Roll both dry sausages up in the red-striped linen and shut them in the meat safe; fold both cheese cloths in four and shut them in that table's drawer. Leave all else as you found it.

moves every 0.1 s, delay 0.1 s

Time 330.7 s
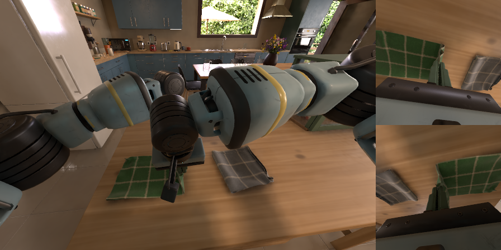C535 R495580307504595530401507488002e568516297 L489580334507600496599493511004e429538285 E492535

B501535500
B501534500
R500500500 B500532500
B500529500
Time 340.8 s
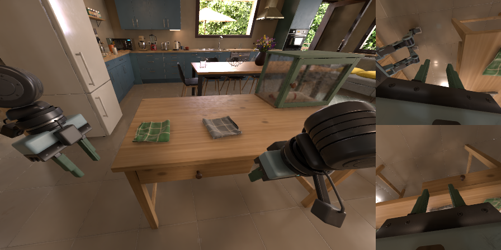C535 R549578300495594534401500486048e626527272 L433570302524597495521500598042e369539253 E492535

B446481499
B452483499
B459486499
B466488499
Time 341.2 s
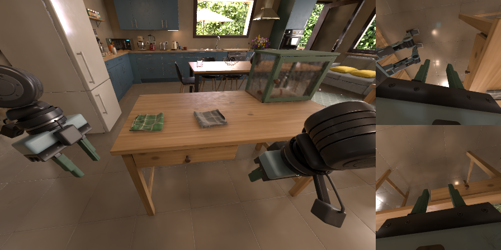C535 R549578300495594534401500486048e627527271 L433570302524597495521500598042e369539252 E492535

B474491499
B483494500
B492497500
hold
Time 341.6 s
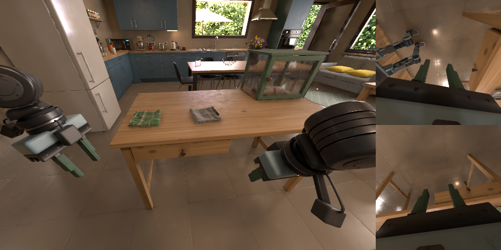C535 R549578300495594534401500486048e628528270 L433570302524597495521500598042e370539251 E492535

hold
hold
hold
R497502503501500500500
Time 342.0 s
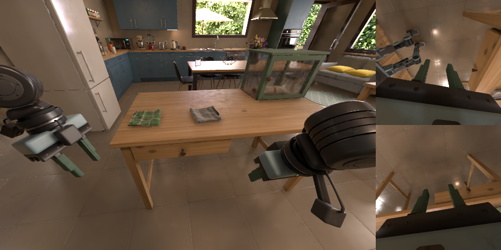C535 R549578300495594534401500486048e628527269 L433570301524597495521500598042e370539250 E492535

R492506507502500500503
R486511513504500501500
R481514518506501501500
R476518524508501501500
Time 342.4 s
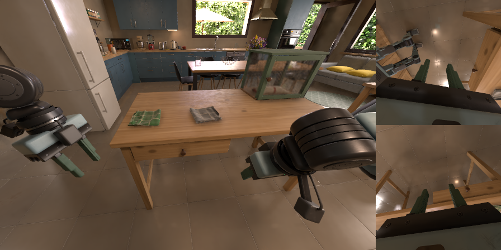C535 R545582304495592538401500486051e625528272 L433570301524597495521500598042e370539250 E492535

R471520527509500501500
R469522529510500501500e470506528
R469522529510501502503e469507526
R469522529510501502500
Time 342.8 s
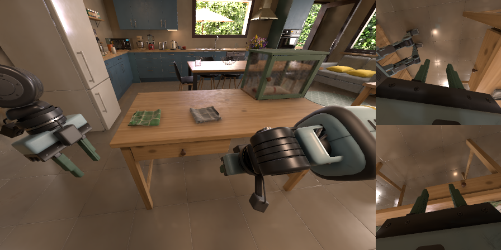C535 R533590315494586550401501487051e614530284 L433570301524597495521500598042e370539250 E492535

R469522529510500502504
R471522528510500501500
R473520528510500501500
R475519526510500502500e473514513
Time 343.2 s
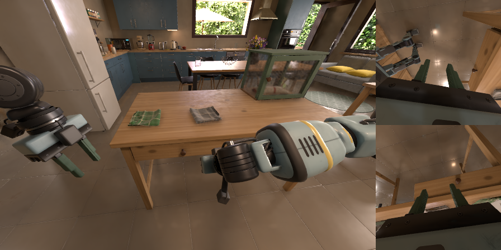C535 R520600328493578562401501488055e600536294 L433570302524597495521500598042e370539250 E492535

R477518525509501502500
R478517524509501501500
R480518523509500501500
R480517523509500501500
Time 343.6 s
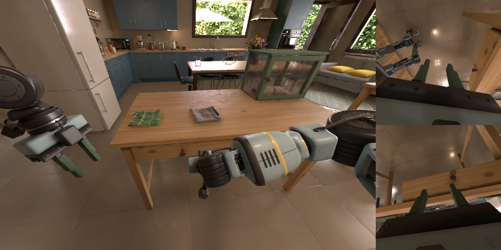C535 R510608338492570571401500489055e588543299 L433570302524597495521500598042e370539250 E492535

R481516523509500501500e475514506
R480516522508500501500
R481516522508500501500
R484514519507501501500
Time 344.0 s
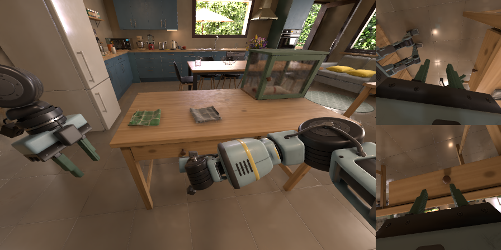C535 R501615348491560579401500489055e578550301 L433570301524597495521500598042e370539250 E492535

R487512516506501501500
R490508512505500501500
R494505507
R497503503501500500500
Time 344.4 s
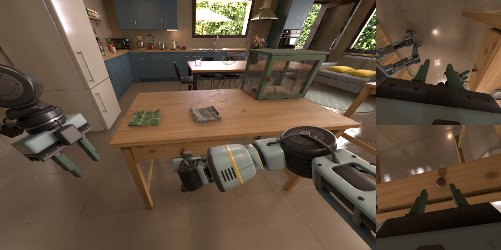C535 R496619354491553584401500490055e571556302 L433570301524597495521500598042e370539250 E492535

hold
hold
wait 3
R500499501
hold
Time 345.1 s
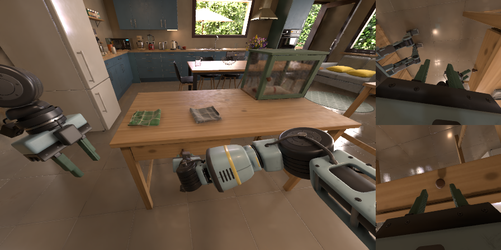C535 R495620354491553584401500490055e569557302 L433570301524597495521500598042e370539250 E492535

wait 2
R500501501
R500502503
R499503505
R498504506e495500500
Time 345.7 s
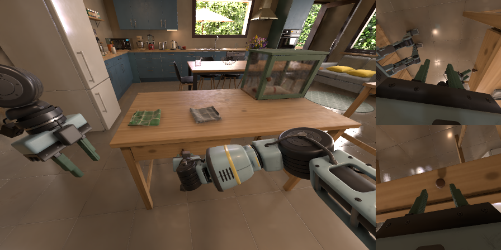C535 R495620355491553584401500490055e569557302 L433570301524597495521500598042e370539250 E492535

R497506508e494501500
R497507511e494502500
R498508511
R498507511
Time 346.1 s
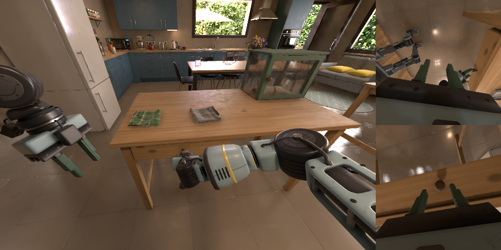C535 R494623359491553584401500490055e567558302 L433570301524597495521500598042e370539250 E492535

R497507511
R497507511
R498505509
R499504507
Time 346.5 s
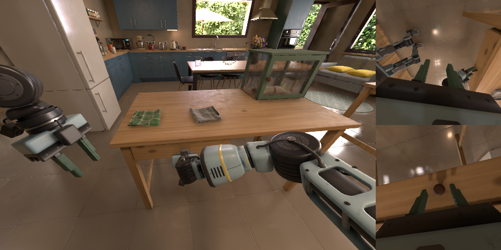C535 R493626364491553584401500490055e565561301 L433570301524597495521500598042e370539250 E492535

R499503505
R499503503
R499501502
hold
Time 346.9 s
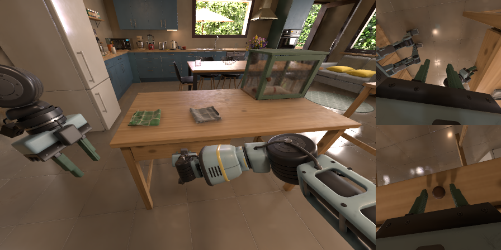C535 R493627366491553584401500490055e563562301 L433570301524597495521500598042e370539250 E492535

hold
R500500500
R500500500500500500495
hold
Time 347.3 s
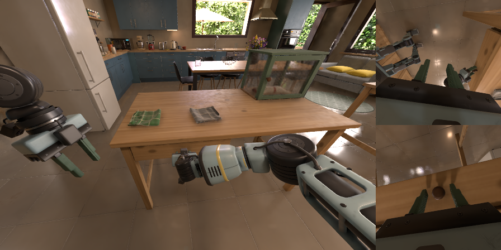C535 R493627366491553584401500490054e563562301 L433570301524597495521500598042e370539250 E492535

R500500500500500500495
hold
R500500500500500500495
hold
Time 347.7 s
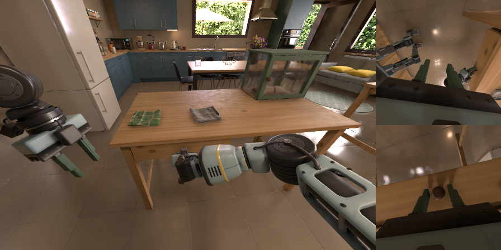C535 R493627366491553584401500490040e563562301 L433570301524597495521500598042e370539250 E492535

R500500500500500500495
hold
R500500500500500500495
hold
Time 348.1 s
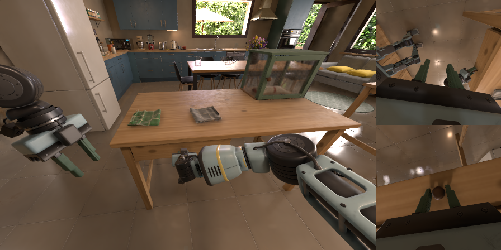C535 R493627366491553584401500490031e563562301 L433570301524597495521500598042e370539250 E492535

R500500500500500500495
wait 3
R500500499
R501500497
R501500494
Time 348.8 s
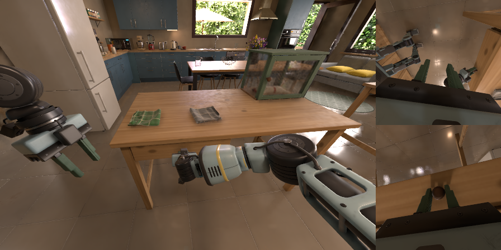C535 R493627366491553584401500490031e563562301 L433570301524597495521500598042e370539250 E492535

R501500492
R502500489e504498500
R502500486e504497500
R502500484e505498500
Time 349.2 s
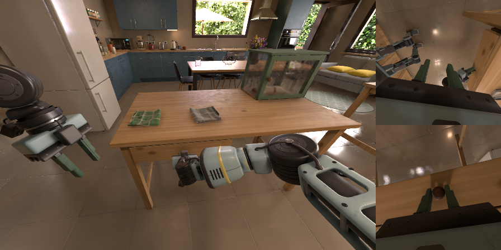C535 R493627363491553584401500490031e564562301 L433570301524597495521500598042e370539250 E492535

R503500481e506499500
R503500478e506500500
R503500477e506500500
R503500476e505500500
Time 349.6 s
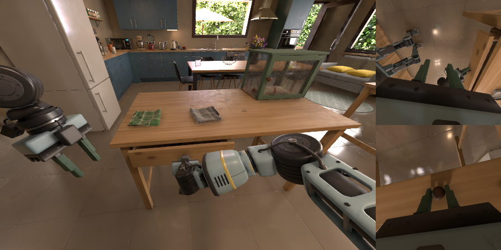C535 R494627354491553584401500490031e567561301 L433570301524597495521500598042e370539250 E492535

R504501476e506502499
R504501476e505502499
R504501476e504503499
R504501476e503502500
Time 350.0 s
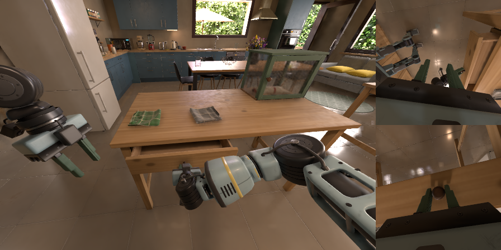C535 R495627344491553585401500490031e569562301 L433570302524597495521500598042e370539250 E492535

R504501476e502502500
R504501477e502503499
R504501477e502503499
R504501479e501503499
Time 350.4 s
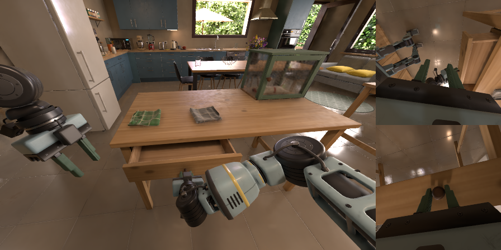C535 R497627334491553585401500490031e569563301 L433570301524597495521500598042e370539250 E492535

R503501482e501504499
R503501487e500502500
R502501492
R502501496
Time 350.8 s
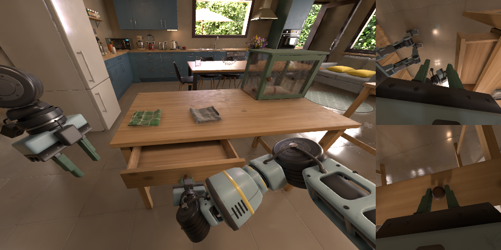C535 R497627327491553585401500490031e569564300 L433570301524597495521500598042e370539250 E492535

hold
hold
hold
R502501498
R502501495
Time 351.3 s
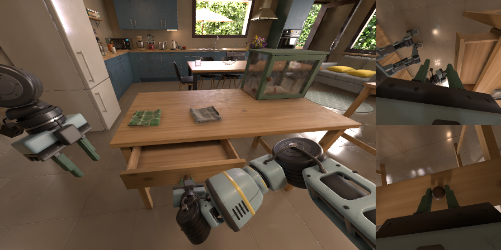C535 R497627327491553585401500490031e569564300 L433570301524597495521500598042e370539250 E492535

R503501491
R503501488
R504501484
R504501482
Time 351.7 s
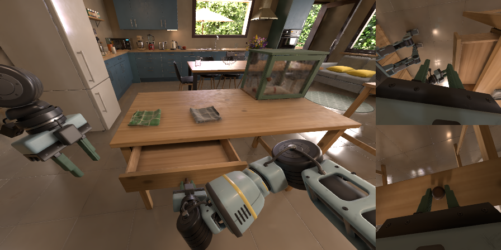C535 R498627322491553585401500490031e569566300 L433570301524597495521500598042e371539250 E492535

R504501481e497503499
R504501481499500499500e496502499
R504501482e497503499
R504501483e497505499
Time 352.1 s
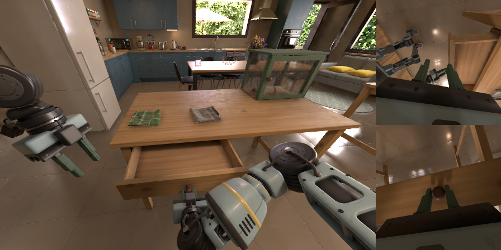C535 R499627315491553584401500490031e568568300 L433570302524597495521500598042e371539250 E492535

R504501485e497505499
R504501487e497504499
R503501488
R503501489
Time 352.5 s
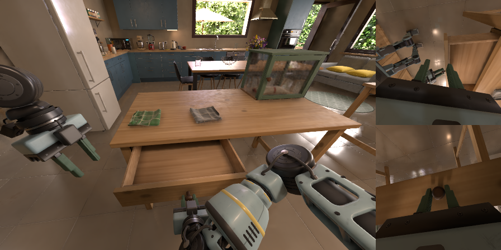C535 R500627308491553584401500490031e566569299 L433570301524597495521500598042e371539250 E492535

R503501489
R503501489
R503501489
R503501489
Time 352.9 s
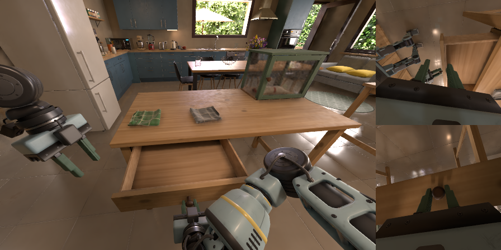C535 R500627304491553584401500490031e565571299 L433570301524597495521500598042e370539250 E492535

R503501490
R503501492
R503501494e497499500
R503501496
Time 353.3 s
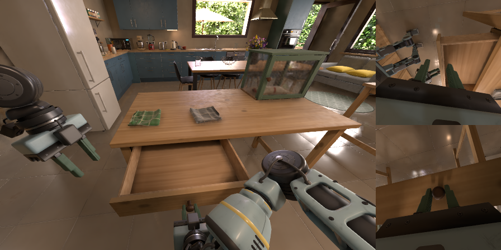C535 R501627300491553584401500490031e564574298 L433570301524597495521500598042e371539250 E492535

R502501498
hold
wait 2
R502501500500500499490
hold
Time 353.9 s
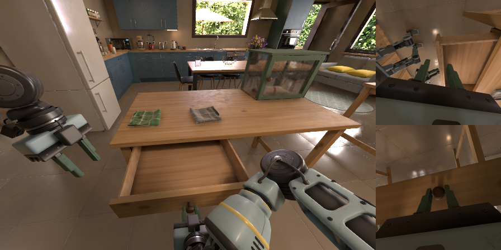C535 R501627299491553584401500490031e563573298 L433570301524597495521500598042e371539250 E492535

hold
R502501500500500499510
hold
R502500499500500499523
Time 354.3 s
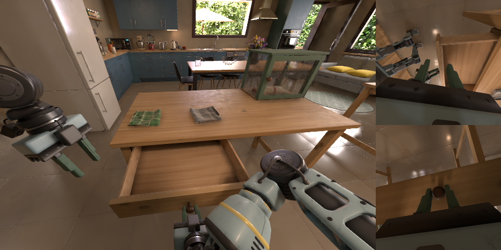C535 R501627299491553584401500490039e563573298 L433570301524597495521500598042e370539250 E492535

R500497498499499499500
R500495497498499499500
R501493494496500500500
R502490492495500500500
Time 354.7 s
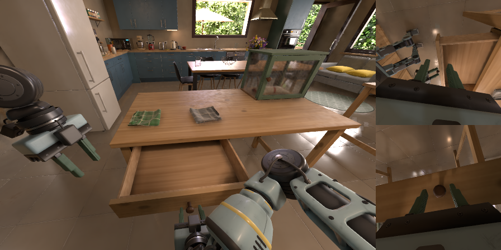C535 R501626298491555583401501489054e564573298 L433570301524597495521500598042e370539250 E492535

R503488491494499499500
R504486491493499499500
R506484493492500499500e509489503
R507481495490500498496e513485504
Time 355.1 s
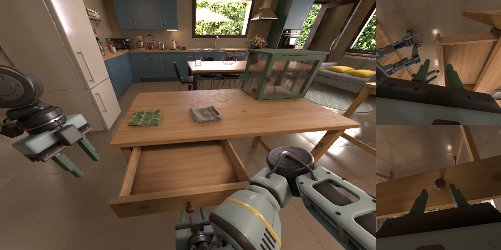C535 R503621294491563577401500488054e567571299 L433570302524597495521500598042e370539250 E492535

R510477499488500498500e520482503
R512475501486500498492e525474504
R514473503485500498500e528470502
R514473505485500498489e530472499
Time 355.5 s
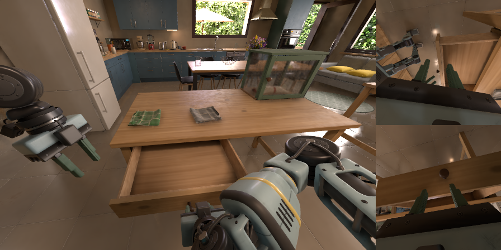C535 R507610294493577564401501488054e574562300 L433570301524597495521500598042e370539250 E492535

R513473508485500498500
R512474512486500498500
R510475518488500499500
R508477523489500499496
